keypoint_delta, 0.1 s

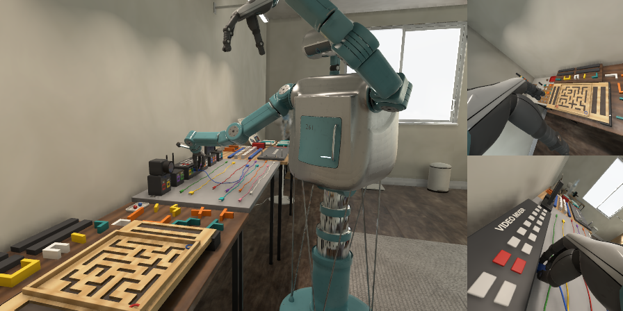R -213 386 1741, -12 99 8, 45 -2 89, 10, tips 11 37 123, 22 63 127, 2 61 126. L 31 -139 860, 0 100 0, 83 0 56, 96, tips 15 12 123, 21 -106 124, 4 -106 125. Base. Camera 436, 0 18 98, 100 0 0

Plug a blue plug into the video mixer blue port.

R497501499498499508489500491t506519493i498481493m502491496 L496501500501500500501500500 B500500500
